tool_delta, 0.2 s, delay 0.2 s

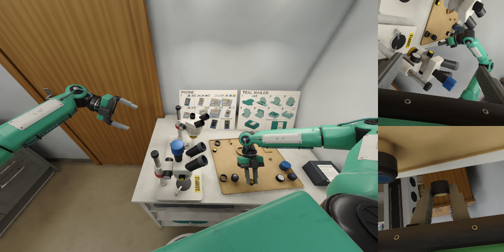R 307 616 269, 8 71 -70, 100 -4 7, 25. L -270 364 450, 86 50 -3, 49 -83 25, 110. Base. Camera 691, 0 68 73, 100 0 0

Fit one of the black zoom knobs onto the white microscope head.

R451471418490525515488 L500499500 B500500500
